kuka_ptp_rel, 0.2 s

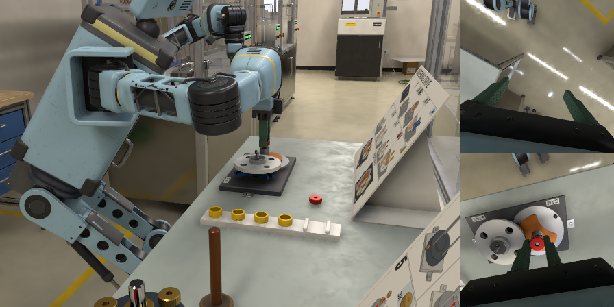R joints 121 48 -79 117 -86 99 -92, 457 -205 81, -1 1 -100, 31 95 0, 26. L joints 151 59 -94 124 -68 99 -114, 406 261 176, 0 1 -100, 0 100 1, 110. Torso joints 308. Base. Camera 310 -1318 422, 5 95 -32, 100 -5 -1

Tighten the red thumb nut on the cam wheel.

R: PTP_REL {A1 -0.29, A2 0.20, A3 0.38, A4 0.16, A5 -0.08, A6 0.09, A7 25.54}
R: GRIP(16.2)
